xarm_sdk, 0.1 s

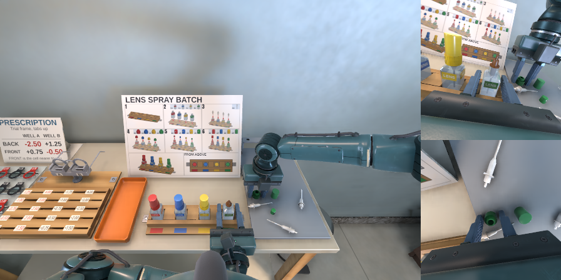R 477 -154 821, -1 1 -100, 1 -100 -1, 35. L 405 -52 849, 100 2 -7, 2 -100 0, 42. Base. Head 0 40. Camera 114 0 1361, 76 0 -64, 0 -100 0
right.set_servo_cartesian([476.8, -154.3, 821.2, -179.5, 0.6, 0.5])
right.set_gripper_position(273)
left.set_servo_cartesian([405.4, -52.4, 849.4, -177.0, -85.7, -1.9])
left.set_gripper_position(326)
base.move(0.0, 0.0, 0.0)
head.move(0.1, 40.1)

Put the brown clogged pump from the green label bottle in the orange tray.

right.set_servo_cartesian([476.8, -154.2, 836.2, -180.0, 0.6, 3.0])
left.set_servo_cartesian([403.4, -52.4, 862.4, -177.0, -85.7, -1.9])
base.move(-0.2, -0.2, 0.0)
head.move(0.0, 40.1)
